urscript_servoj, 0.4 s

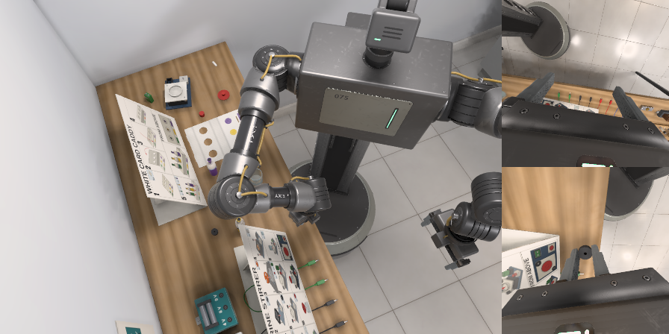R joints 88 6 -117 125 -68 -17 155, 339 -87 95, 0 0 -100, -78 63 0, 24. L joints 132 37 -124 134 -63 19 125, 400 260 327, 0 0 -100, 83 55 0, 110. Torso joints 854. Base. Camera 730 -97 1338, -39 -16 -91, -25 97 -6
servoj([1.5336, 0.1067, -2.0498, 2.1740, -1.1837, -0.3006, 2.6989]) # right
rq_move(200) # right
servoj([2.3028, 0.6485, -2.1640, 2.3450, -1.1024, 0.3314, 2.1857]) # left
rq_move(0) # left
set_torso([0.854])
set_base([0.000, 0.000, 0.0000])

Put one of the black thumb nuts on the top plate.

servoj([1.5329, 0.1133, -2.0505, 2.1729, -1.1811, -0.3016, 2.6903]) # right
rq_move(255) # right
servoj([2.3016, 0.6407, -2.1616, 2.3414, -1.1015, 0.3334, 2.1901]) # left
set_base([0.000, 0.000, -0.0303])
